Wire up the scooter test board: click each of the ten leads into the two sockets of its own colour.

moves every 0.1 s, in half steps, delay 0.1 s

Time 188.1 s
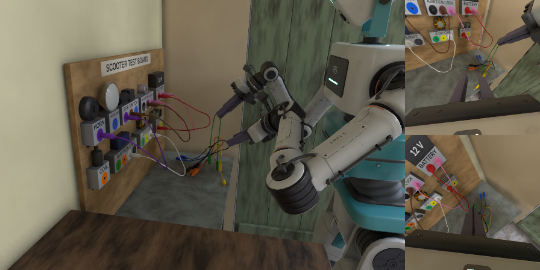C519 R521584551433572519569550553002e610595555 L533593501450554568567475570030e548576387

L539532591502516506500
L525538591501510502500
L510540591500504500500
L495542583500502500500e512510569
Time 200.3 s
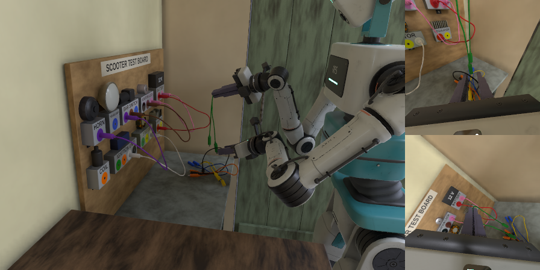C519 R515560539424533556552582522002e600600523 L525615530445541572576490564028e556585406

hold
L500500500
hold
hold
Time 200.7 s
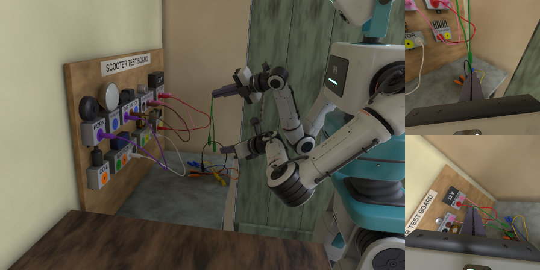C519 R515560539424533556552582522002e600600523 L525615530445541572576490564001e556585406

hold
hold
hold
R501500512500502500500 L508486500501506502500
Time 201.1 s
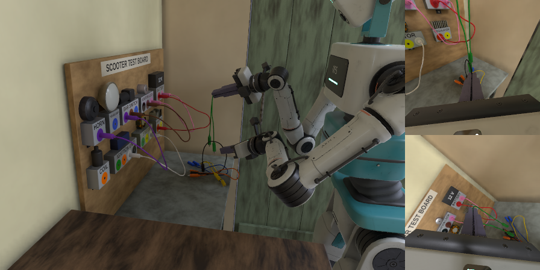C519 R515560539424533556552582522002e600600523 L525615530445541572576490564001e556585406

R503500524 L516470499502512501500
R506500536500502500500 L520460498502516499500e471470479
R509498545500504500500 L520452498500520500500
R508500550500506500500 L518452497500524500500
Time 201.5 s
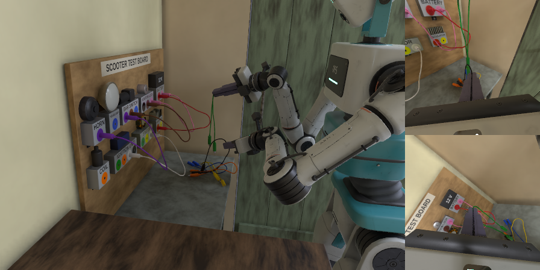C519 R516560547426534558553582520002e602601526 L529606529453540579583490555001e550579402

R508500548500506500500 L513450496502524499500
R507500538500504500500 L505450494502524501500
R506500527 L500450492502524501500
R504500513500502500500e501500512 L493452490502524499500
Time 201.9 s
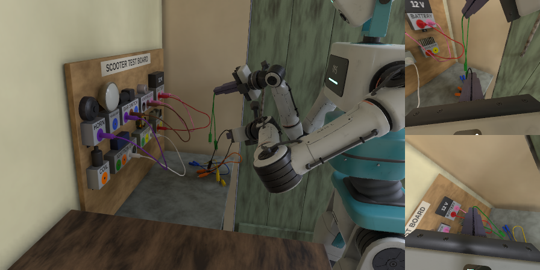C519 R517560556427534560554582519002e604601529 L530595528468538587592490539001e542568395

L488454489500524500500
L482458489500522500500
L478460488502518499500
R500500500 L478464488502516499500
